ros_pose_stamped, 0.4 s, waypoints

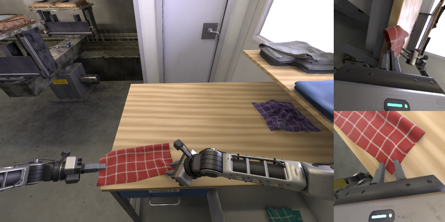R 369 -18 817, 29 52 -81, 88 -48 0, 26. L 382 261 807, 28 -87 -41, 6 -41 91, 4. Base. Head 0 43. Camera 123 0 1360, 73 0 -68, 0 -100 0
right_pose: {position: {x: 0.3692, y: -0.0179, z: 0.8174}, orientation: {x: -0.819, y: -0.484, z: -0.267, w: 0.157}}
right_gripper: {position: 0.0263}
left_pose: {position: {x: 0.3818, y: 0.2611, z: 0.8073}, orientation: {x: 0.832, y: 0.101, z: 0.101, w: 0.536}}
left_gripper: {position: 0.0038}
base: {forward: 0.0000, left: 0.0000, turn_left: 0.000}
head: {pan: -0.002, tilt: 0.750}

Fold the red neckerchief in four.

right_pose: {position: {x: 0.3685, y: -0.0177, z: 0.8177}, orientation: {x: -0.818, y: -0.484, z: -0.267, w: 0.156}}
left_pose: {position: {x: 0.3818, y: 0.2616, z: 0.8067}, orientation: {x: 0.832, y: 0.099, z: 0.105, w: 0.536}}
left_gripper: {position: 0.0064}
